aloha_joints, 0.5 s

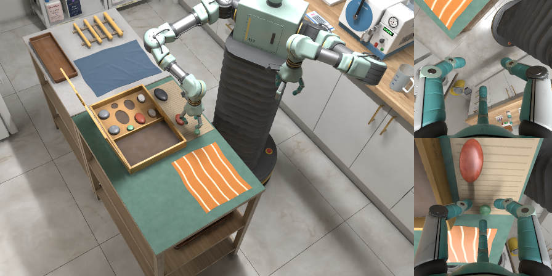R joints 76 37 -105 111 -134 86 111, 421 -163 68, -2 0 -100, -53 85 1, 46, tips 0 -31 147, 27 16 147, -27 16 146. L joints 118 46 -87 125 -102 120 -90, 359 194 421, 0 0 -100, -64 -77 0, 73, tips 0 45 146, 39 -22 146, -39 -22 146. Torso joints 497. Base. Camera 1543 291 1604, -56 -19 -81, -42 90 9
[2.055, 0.805, -1.526, 2.177, -1.787, 2.096, -1.565, 0.51, 0.000, 0.045, 0.146, 0.039, -0.022, 0.146, -0.039, -0.022, 0.146, 1.330, 0.648, -1.840, 1.929, -2.334, 1.497, 1.939, 0.33, 0.000, -0.031, 0.147, 0.027, 0.016, 0.147, -0.027, 0.016, 0.146, 0.497, 0.000, 0.000, 0.000]

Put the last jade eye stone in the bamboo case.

[2.055, 0.806, -1.525, 2.178, -1.786, 2.096, -1.564, 0.52, 0.000, 0.045, 0.147, 0.039, -0.022, 0.146, -0.039, -0.022, 0.146, 1.295, 0.557, -1.823, 1.880, -2.370, 1.511, 2.019, 0.33, 0.000, -0.031, 0.147, 0.027, 0.016, 0.147, -0.027, 0.016, 0.146, 0.497, 0.000, 0.000, 0.000]
